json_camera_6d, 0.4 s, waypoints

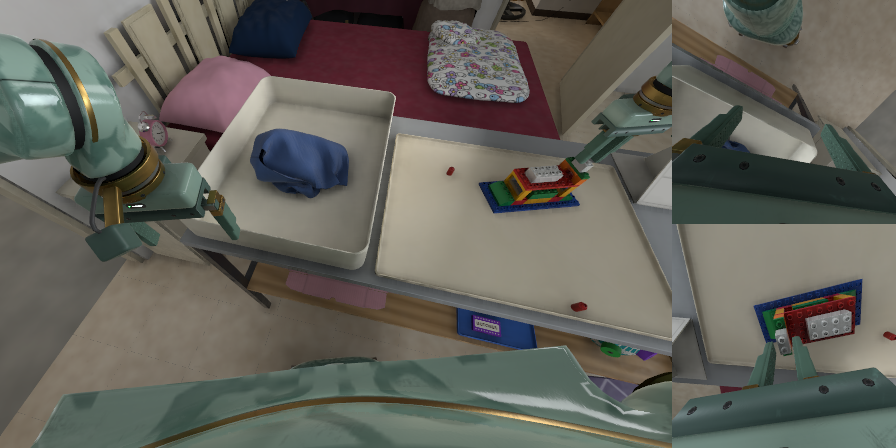R 553 -147 526, 1 50 86, -100 9 -4, 25. L -213 14 360, 0 51 86, -100 7 -4, 110. Base. Camera 512, 0 -51 -86
{"right": {"position": [0.553, -0.147, 0.526], "rotation": [0.096, 0.859, -0.503, -0.995, 0.087, -0.042], "gripper": 0.025}, "left": {"position": [-0.213, 0.014, 0.360], "rotation": [0.083, 0.857, -0.508, -0.997, 0.072, -0.043], "gripper": 0.110}, "base": [0.000, 0.000, 0.000]}

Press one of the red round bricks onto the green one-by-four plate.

{"right": {"position": [0.536, -0.104, 0.460], "rotation": [0.026, 0.860, -0.510, -1.000, 0.024, -0.012], "gripper": 0.032}, "left": {"position": [-0.214, 0.015, 0.360], "rotation": [0.083, 0.858, -0.507, -0.997, 0.072, -0.042], "gripper": 0.110}, "base": [0.000, 0.000, 0.000]}
